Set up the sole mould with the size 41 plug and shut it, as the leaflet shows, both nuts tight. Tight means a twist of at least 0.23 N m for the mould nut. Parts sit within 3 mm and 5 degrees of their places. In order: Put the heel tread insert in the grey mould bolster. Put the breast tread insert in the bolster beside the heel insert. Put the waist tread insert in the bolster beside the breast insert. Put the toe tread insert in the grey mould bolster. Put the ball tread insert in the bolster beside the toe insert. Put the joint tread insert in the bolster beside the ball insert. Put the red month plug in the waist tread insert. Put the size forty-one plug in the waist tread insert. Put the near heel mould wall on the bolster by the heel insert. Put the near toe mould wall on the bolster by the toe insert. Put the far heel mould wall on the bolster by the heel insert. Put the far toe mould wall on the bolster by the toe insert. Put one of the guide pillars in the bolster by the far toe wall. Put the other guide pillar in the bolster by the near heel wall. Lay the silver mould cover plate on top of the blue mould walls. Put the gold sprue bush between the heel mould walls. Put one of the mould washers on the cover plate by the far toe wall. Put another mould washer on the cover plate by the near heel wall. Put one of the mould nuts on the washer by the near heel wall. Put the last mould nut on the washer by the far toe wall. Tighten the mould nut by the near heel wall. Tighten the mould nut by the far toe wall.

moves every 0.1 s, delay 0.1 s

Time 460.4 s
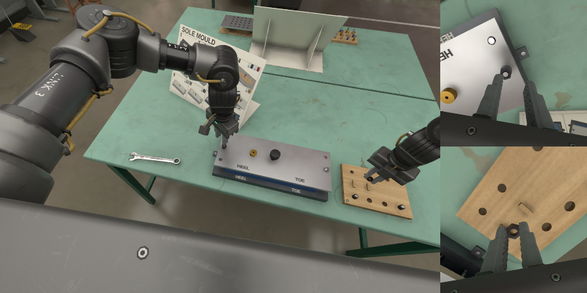C558 R628661319500600500575500434016e649555276 L504651350500600500435500576028e450557342 E509559

R485495504500461500500e495496509
R484496505500461500500e494495511
R485497504500461500500e495499509
R486495504500462500500e496501507 L500499500
R486495504500462501500
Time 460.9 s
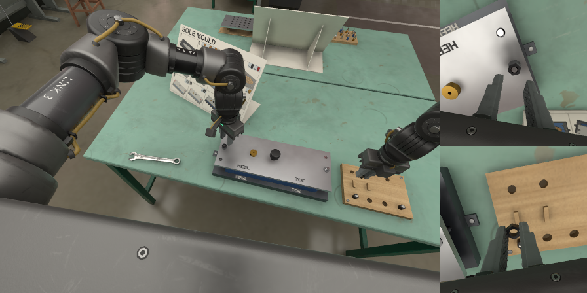C558 R622659321500600500600500495016e648553280 L506652351500600500434500575028e452557341 E509559

R485496504500462500500
R485496505500462500500
R485496504500461500500
R485496504500462500500
R485496504500462500500
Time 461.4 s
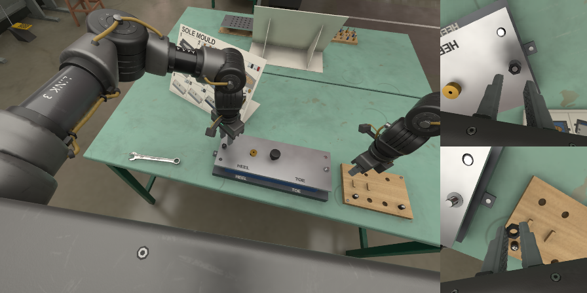C558 R614657323500600500581500558016e644551285 L506652351500600500434500575028e452557341 E509559

R485496504500462500500e493500510
R486495504499462500500e493499509
R485496504499461500500
R485496505500461501500
R485496504500462501500
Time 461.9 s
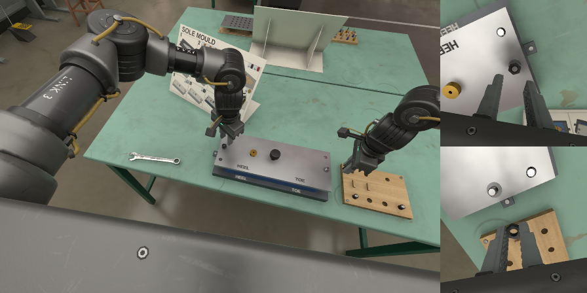C558 R607655325500600500527500596016e640551290 L506652351500600500434500575028e452557342 E509559

R486495504500462500500
R486496504500462500500
R486496505500463500500
R487497504500467500500
R490497503500474500500e493493508
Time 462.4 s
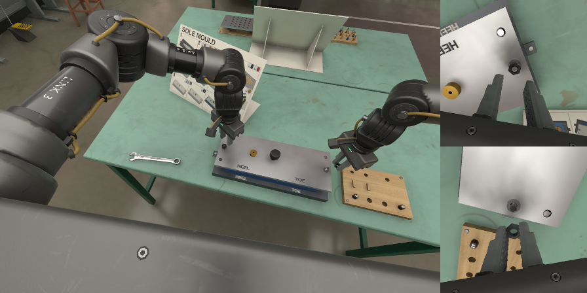C558 R600654327500600500469500595016e637548294 L506652351500600500434500575028e452557342 E509559

R494498501500484500500e494494506
R497499501500492500500
R499500500
hold
hold
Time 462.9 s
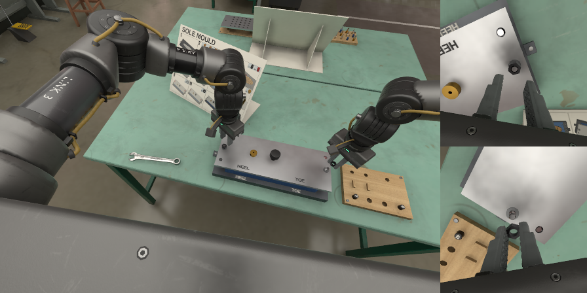C558 R597653328500600500444500583016e634546297 L506652351500600500434500575028e452557342 E509559

R495507497 L498504497
R491513494 L495509495
R493515495 L494515494
R497512498 L495518496
L497517497
L499512499
